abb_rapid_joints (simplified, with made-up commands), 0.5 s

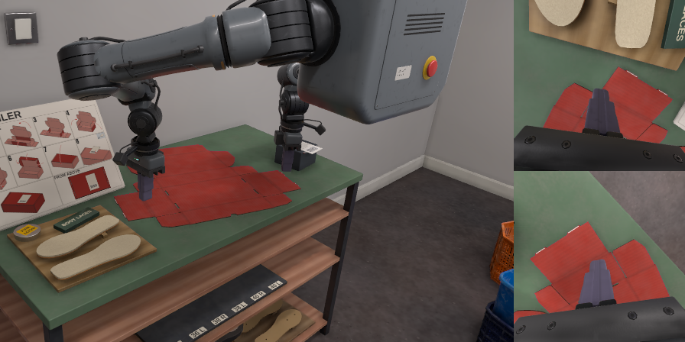R joints 69 41 -103 111 -70 -24 102, 355 -183 82, 0 0 -100, -83 56 0, 0. L joints 67 48 -95 98 -69 -18 53, 433 264 82, 0 0 -100, 99 11 0, 0. Torso joints 460. Base. Camera -555 872 707, 63 -65 -42, -68 -73 9
T_ROB_R: MoveAbsJ [68.9,41.0,-103.0,111.3,-70.2,-24.5,101.9], v10, fine, tool0;
T_ROB_R: g_MoveTo 0.0;
T_ROB_L: MoveAbsJ [67.0,47.8,-95.0,97.6,-69.4,-18.0,53.2], v10, fine, tool0;
T_ROB_L: g_MoveTo 0.0;
Set_torso [460.0];
Set_base [0.0,0.0,0.0];

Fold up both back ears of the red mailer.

T_ROB_R: MoveAbsJ [65.2,42.4,-105.5,116.9,-68.5,-30.4,105.1], v150, fine, tool0;
T_ROB_L: MoveAbsJ [64.8,48.8,-95.9,99.5,-67.1,-20.1,53.4], v50, fine, tool0;
Set_base [0.0,-0.1,0.0];
